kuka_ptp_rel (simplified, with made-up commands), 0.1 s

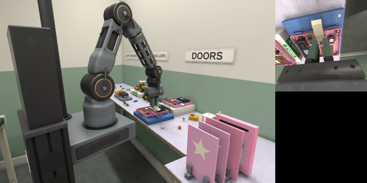R joints 0 16 130 0 34 102, 400 -3 100, 0 0 -100, -98 21 0, 13. Torso joints 491. Base. Camera -227 -613 385, 62 75 -23, 77 -64 -2

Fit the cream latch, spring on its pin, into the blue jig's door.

PTP_REL {A1 -1.00, A2 1.38, A3 -0.65, A4 0.02, A5 -0.73, A6 0.98}
GRIP(7.2)
